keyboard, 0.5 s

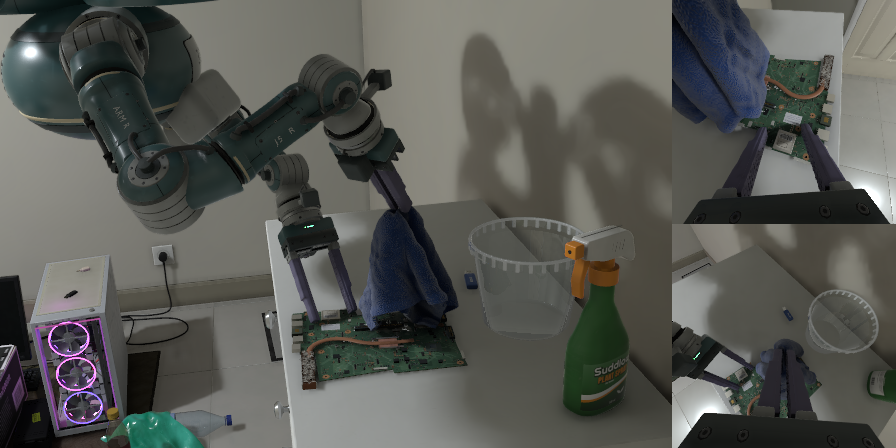R 65 364 988, 36 81 46, 79 0 -61, 6. L -36 544 1027, 27 76 -59, -91 0 -42, 50. Camera 1512, -2 37 93, 100 6 0

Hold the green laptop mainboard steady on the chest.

R> f88 w1 k5 e2 j6 x1
